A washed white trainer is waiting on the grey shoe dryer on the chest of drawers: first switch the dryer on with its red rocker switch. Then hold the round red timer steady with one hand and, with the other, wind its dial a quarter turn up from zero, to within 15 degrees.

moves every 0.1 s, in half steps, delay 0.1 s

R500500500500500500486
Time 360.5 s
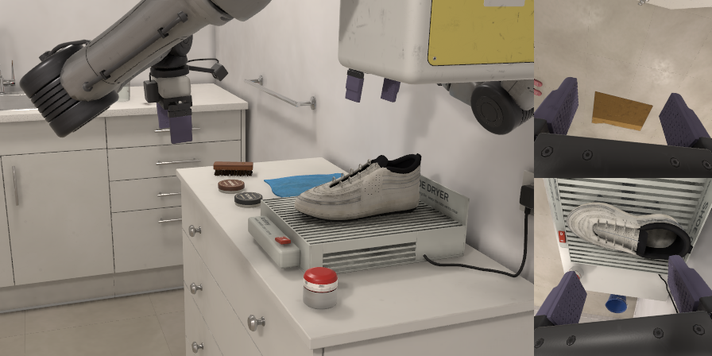C516 R556557608488599502581509558094e610546551 L458565558504600509536507407094e436532476

R487502500502500501500 L504508491501500494500
R467504500504502502473e494490508 L508520477503502484500
R440506497505502503500e492480516 L514532465505504474500
R420508496510504502471e487472523 L522538457508504468500
R406514490512504503500e478470523 L525542454509504467500
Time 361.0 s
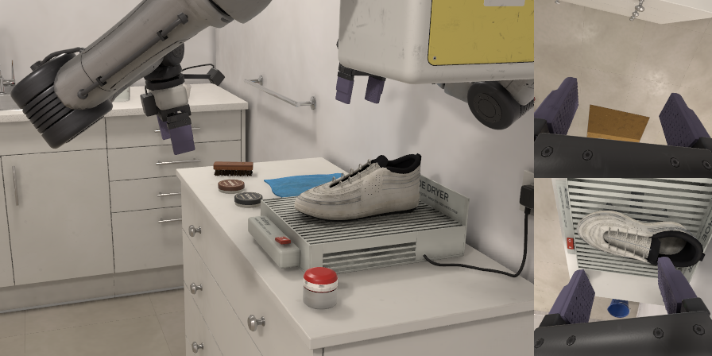C516 R547558608487599506581508558069e609544553 L461570552518598511535504407094e435535470

R399516480511504505475e473470521 L528542453510506465500
R405520463513504506500e478476514 L531542457508506464500
R418526444513506506479e488486508 L533542458508504464500
R443534423513506506500e501508494 L534542459508504464500
R470538407513504506481e515530481 L536542459510504465500
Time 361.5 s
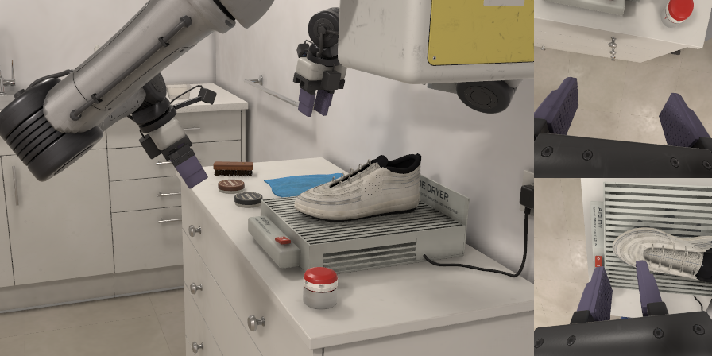C516 R523563598484597518584504554027e603537557 L469582541549585517532501405094e435541453

R491542401511504505500e529538476 L539542463510504465500
R503544402511504505483e537528482 L543542465510504465500
R506550406511504505500e535530476 L542540466510504465500
R504556409511504505500e525526479 L541540468509504467500
R496568417512504503500e513522482 L542542471509504467500
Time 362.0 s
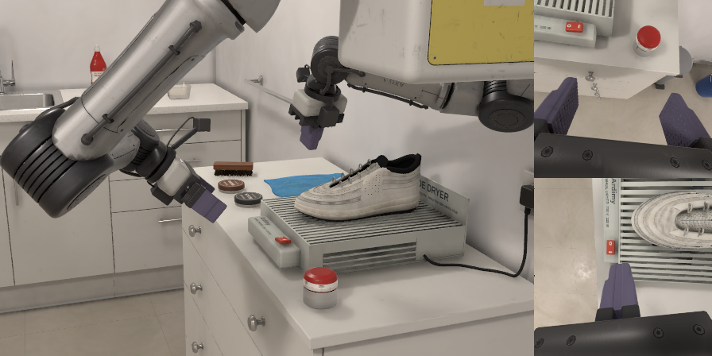C516 R522577570480593530586502551000e612547551 L481594530576561522528499404094e443550440

R488576431514504504500e499508493 L543542474510504465500
R480580449511504505500e485494504 L544542476510504465500
R473580472509504504500e472488507 L543542478510504465500
R474574495509504504500e467490505 L543544482510504465500
R477562507507502503500e468486507 L542546484509504467500
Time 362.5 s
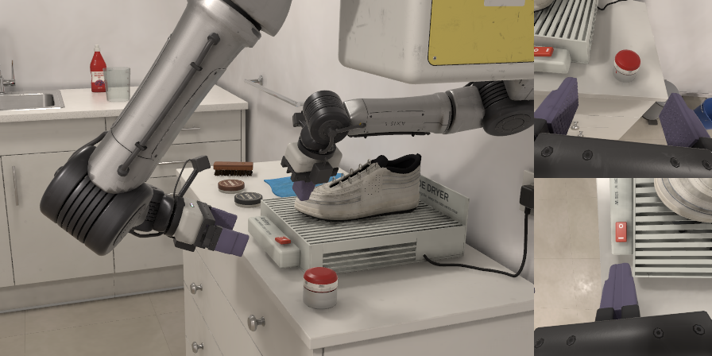C516 R517597558478589540588500548000e609547550 L491604524591534523525499403094e453559437

R483550512505502503500e470480513 L540546490508504468500
R489536515505502503500e479486508 L537542497507504470500
R492522512 L525530498505502480500
hold
L501502498500500500500
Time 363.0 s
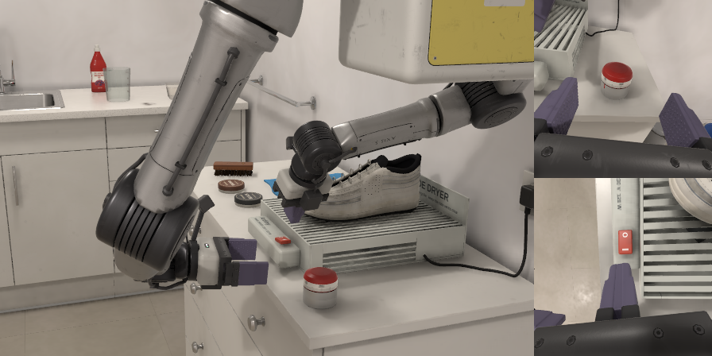C516 R514607561477587545589500546000e602544552 L500614522597508522522500402094e467567444

hold
hold
hold
R491510520
R482522538
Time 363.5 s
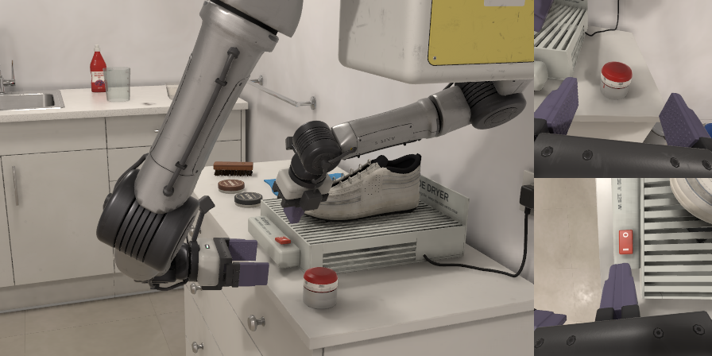C516 R513608563477587544589500546000e601544551 L500614522597509522522500402094e467567444

R479534545
R482542538
R488544525e472498494
R494538513e474492499
R497532505e484496497
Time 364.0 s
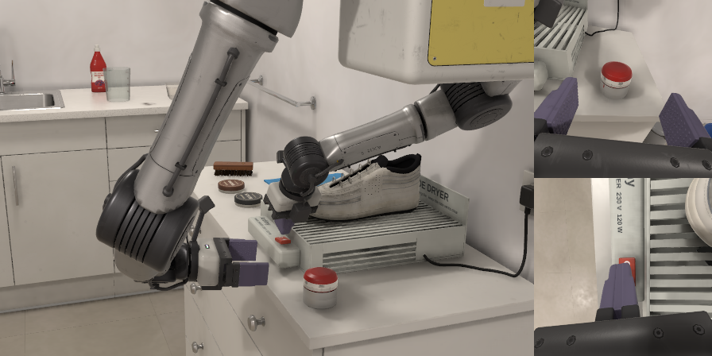C516 R509617571477587544589500546000e595544550 L500614522597509522522500402094e467567444

R500526500
R501516498
hold
hold
hold
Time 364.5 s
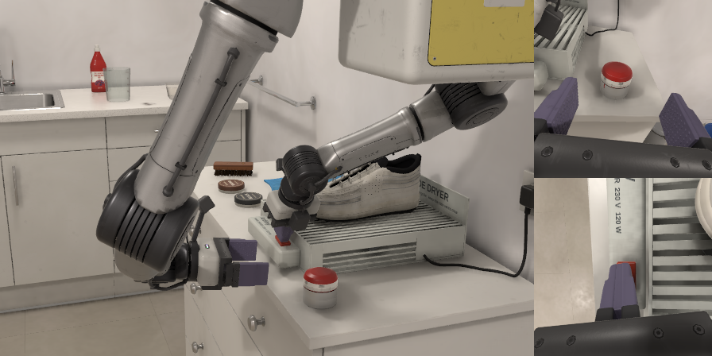C516 R509621571477587544589500546000e592544549 L500614522597509522522500402094e467567444

hold
hold
L498500499
hold
hold
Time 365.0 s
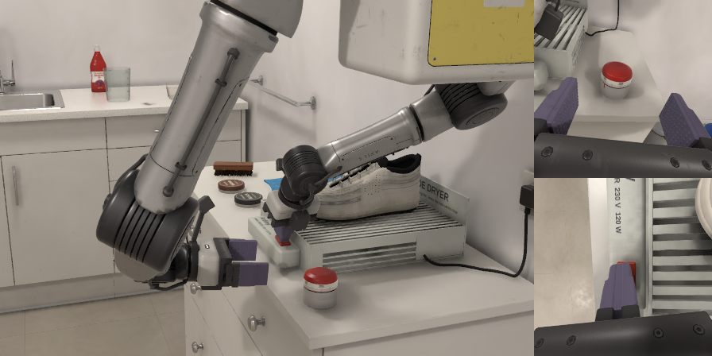C516 R509621571477587544589500546000e592544549 L500614522597509522522500402094e467567444

R501484498496498498500
R502456490492498494514
R505428476486496491500
R511418457482492487539
R518424433478492485500
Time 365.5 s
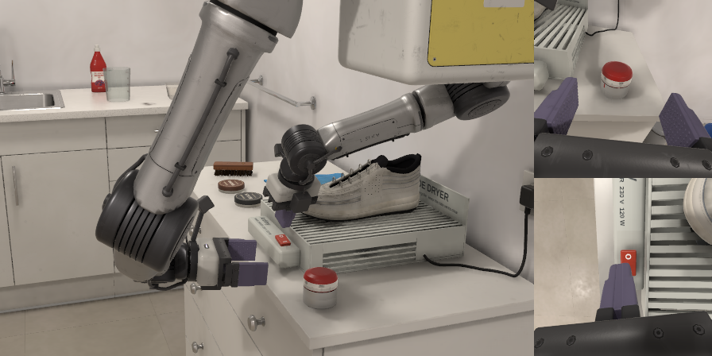C516 R510610567480591537587499549000e595540553 L500614522597509522522500402094e467567444

R520438413476492485540e509476519
R526462400474490484540
R532484398477490483540
R534508401476492485540
R533526414477492487540
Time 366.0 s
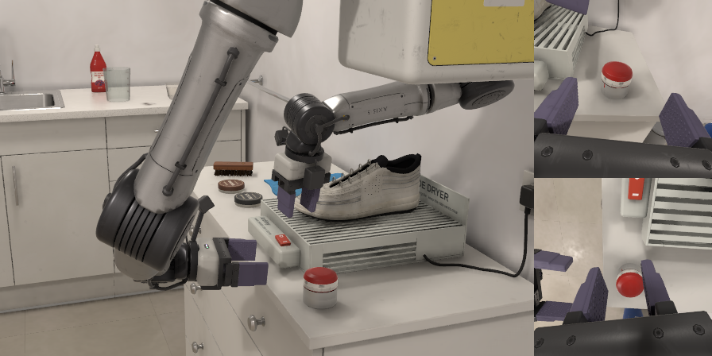C516 R517599544492598516583498556046e598536557 L500614522597509522522500402094e467567444

R532538440483494490535
R528542462486494491500
R523540480488496492500
R517532492491496496500
R509518500495498497500
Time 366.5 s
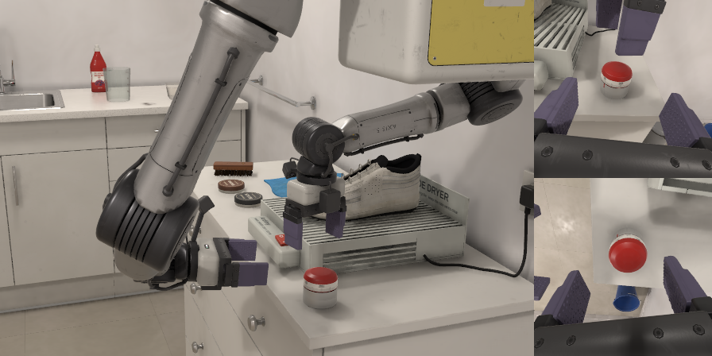C516 R524609531500600501579500561085e601543552 L500614522597509522522500402094e467567444

hold
R500500500
hold
hold
hold
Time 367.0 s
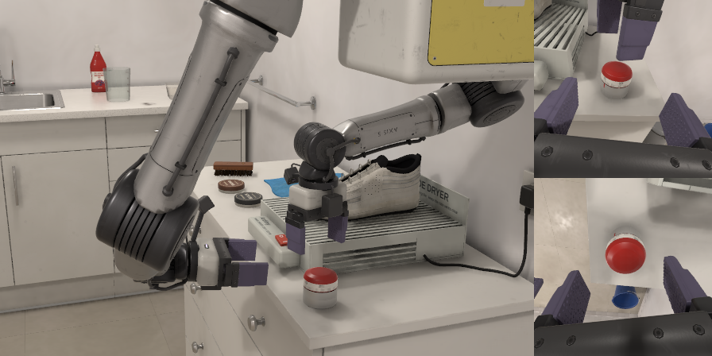C516 R525610531500600500579500561085e601543552 L500614522597509522522500402094e467567444

hold
hold
hold
hold
hold
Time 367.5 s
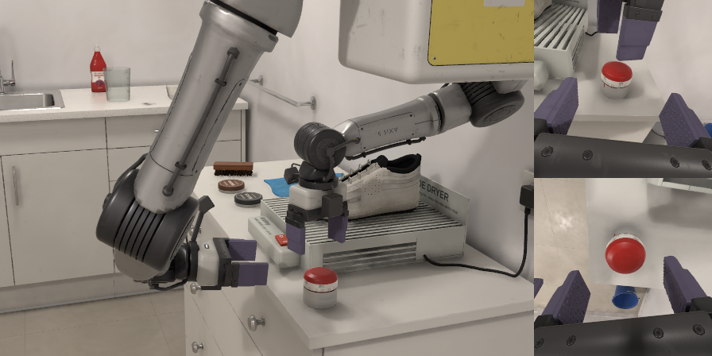C516 R525610531500600500579500561085e601543552 L500614522597509522522500402094e467567444

hold
hold
hold
hold
hold
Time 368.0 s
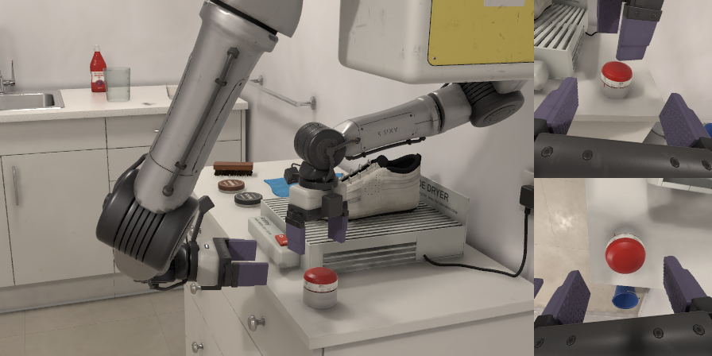C516 R525610531500600500579500561085e601543552 L500614522597509522522500402094e467567444

hold
hold
hold
hold
hold
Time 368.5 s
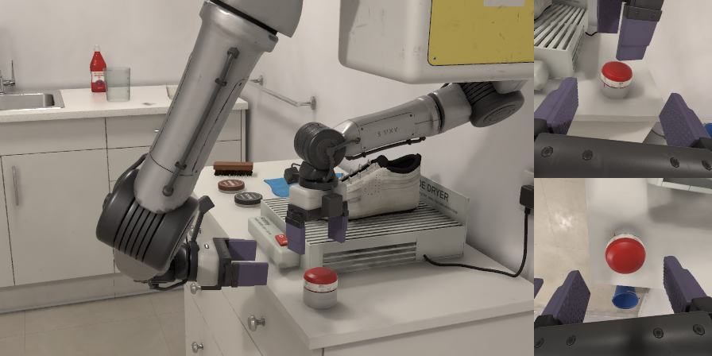C516 R525610531500600500579500561085e601543552 L500614522597509522522500402094e467567444

hold
hold
hold
hold
hold
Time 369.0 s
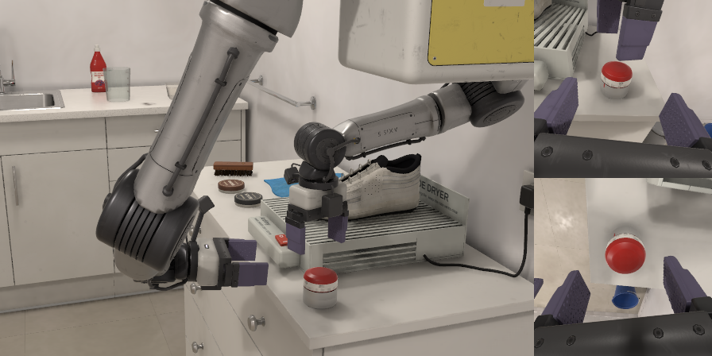C516 R525610531500600500579500561085e601543552 L500614522597509522522500402094e467567444

hold
hold
hold
hold
hold
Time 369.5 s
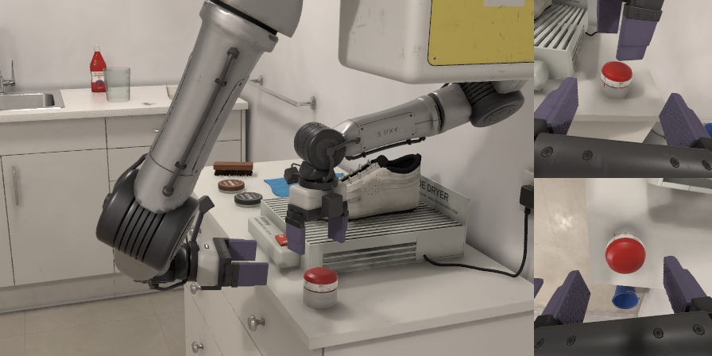C516 R525610531500600500579500561085e601543552 L500614522597509522522500402094e467567444

hold
hold
hold
hold
hold
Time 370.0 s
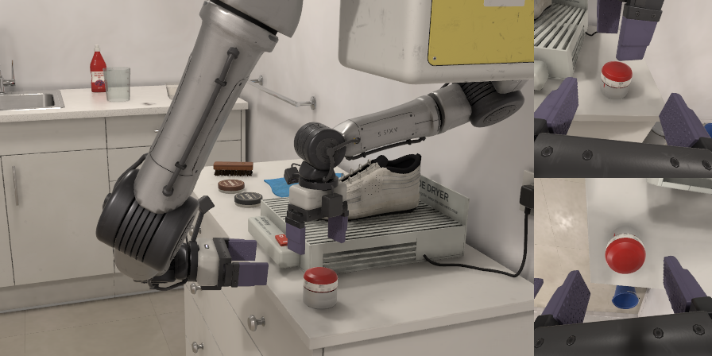C516 R525610531500600500579500561085e601543552 L500614522597509522522500402094e467567444

hold
hold
hold
hold
hold
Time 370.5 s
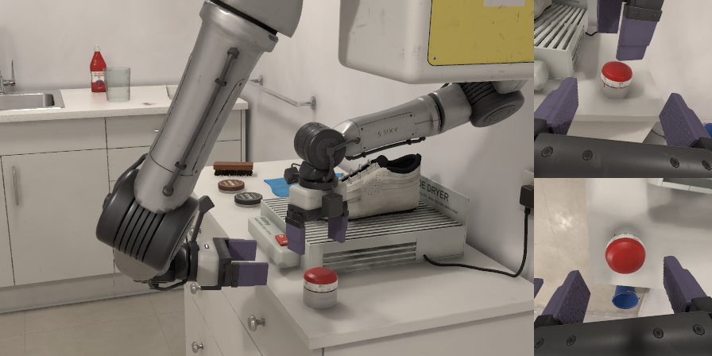C516 R525610531500600500579500561085e601543552 L500614522597509522522500402094e467567444

hold
R502516496
R506534492
R507546490
R507548490
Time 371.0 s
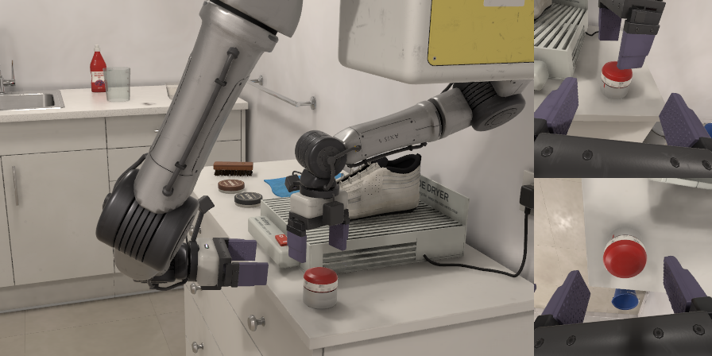C516 R525615530500600500579500561085e601545551 L500614522597509522522500402094e467567444

R505546494
R504540495
R501530498
R500522500
R500512500
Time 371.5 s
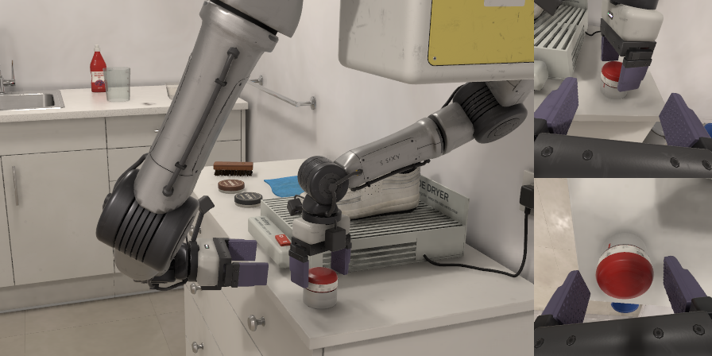C516 R526626529500600500579500561085e600549546 L500614522597509522522500402094e467567444

hold
hold
R500500500500500500469
hold
hold
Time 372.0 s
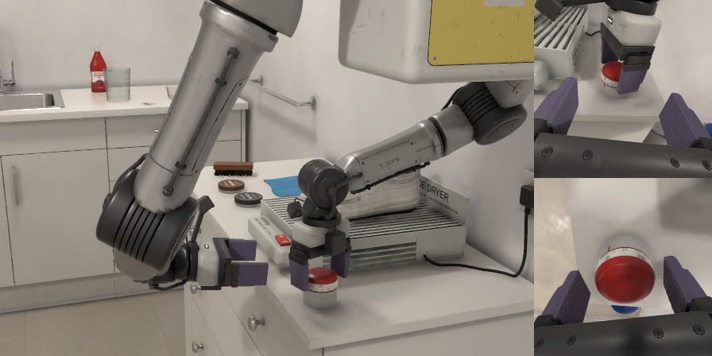C516 R526626529500600500579500561085e600550546 L500614522597509522522500402094e467567444

hold
hold
hold
hold
hold
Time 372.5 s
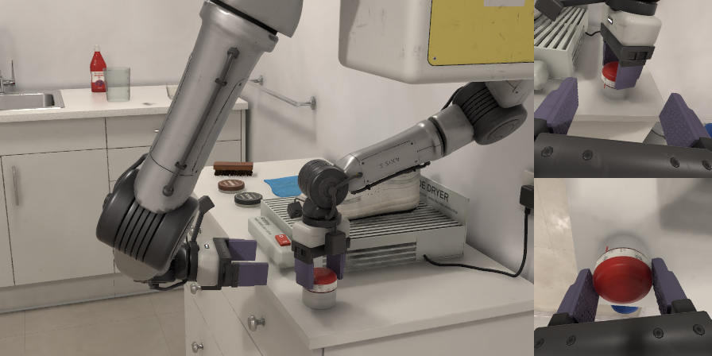C516 R526626529500600500579500561061e600550546 L500614522597509522522500402094e467567444

R500492500
R500478500
R499464502500500500490 L510504502500500500497
R499456502 L527512508
R502456501 L547522513500500500494
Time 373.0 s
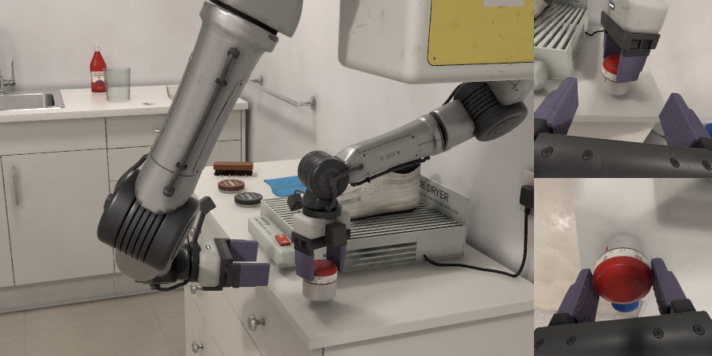C516 R526621529500600500579500561061e601548547 L501615522597509522522500402094e467567444

R502462501 L562526518
R500476500e500486513 L570528519500500500492
R498488499 L575524519
L569520518500500500497
L560514514
